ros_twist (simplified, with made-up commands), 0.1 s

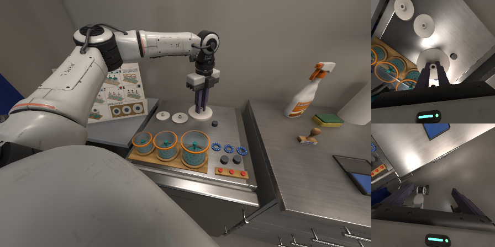R 400 -300 245, 0 0 -100, -11 -99 0, 128. L 534 302 149, 1 1 -100, 97 -23 1, 21. Base. Head 40 42. Camera 134 54 479, 57 48 -67, 64 -76 0

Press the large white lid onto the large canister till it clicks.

right_twist: {linear: {x: 0.000, y: 0.000, z: 0.000}, angular: {x: 0.00, y: 0.00, z: 0.00}}
right_gripper: {position: 0.128}
left_twist: {linear: {x: -0.197, y: -0.107, z: 0.080}, angular: {x: 0.00, y: 0.00, z: 0.00}}
left_gripper: {position: 0.012}
cmd_vel: {linear: {x: 0.000, y: 0.000}, angular: {z: 0.00}}
head: {pan: 0.00, tilt: 0.00}
